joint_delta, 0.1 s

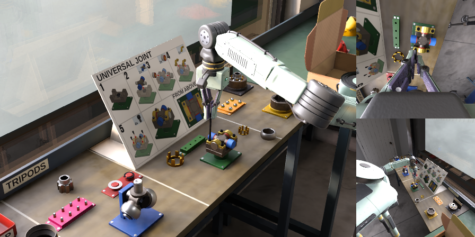R joints -68 115 72 104 -119 -100 66, 658 75 171, 0 0 -100, -95 31 0, 4. Torso joints 620. Base. Camera 497 1368 876, 17 -86 -49, -98 -20 0

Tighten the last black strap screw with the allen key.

R499495503506504505492496 B500500500
